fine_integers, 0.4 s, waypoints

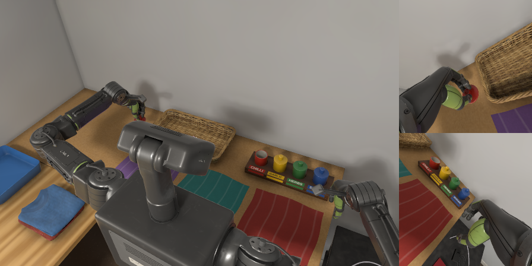R 396 -339 141, 0 0 -100, 96 29 0, 43, tips 15 18 124, 24 76 126, 6 76 125, -10 40 66, -22 39 59. L 495 505 118, 1 1 -100, -97 -23 -1, 9, tips 15 -34 124, 24 -58 126, 6 -58 125, -10 -43 56, -22 -42 51. Base. Camera -290 -307 971, 63 41 -66, 51 -86 -5
39596,-33929,14127,18761,25169,67,4307,1473,1775,12428,2390,7583,12564,591,7581,12549,-957,4016,6621,-2153,3905,5935,49481,50486,11809,-24565,19444,-26,905,1510,-3377,12373,2391,-5782,12557,575,-5782,12484,-1007,-4270,5579,-2198,-4217,5086,0,0,0

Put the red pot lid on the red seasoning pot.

39636,-33961,14027,18768,25179,76,4334,1483,1694,12431,2385,7618,12562,585,7505,12541,-959,4008,6622,-2137,3907,5942,50749,41319,12277,-23298,21066,-14,0,1797,-5185,11726,2186,-4723,12133,603,-4994,12072,-1027,-4303,5550,-2128,-4136,5151,-8,-9,1
